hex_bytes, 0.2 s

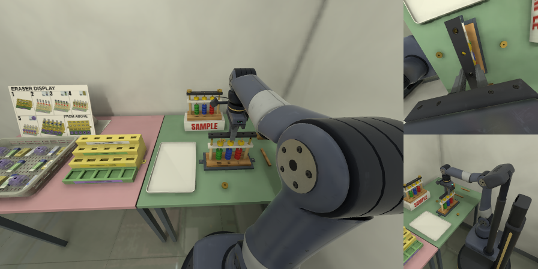R 126 367 426, 0 100 0, -4 0 100, 23. Base. Camera 539, 0 65 76, 100 0 0

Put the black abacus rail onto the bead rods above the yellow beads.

800800875800800800D75800800800
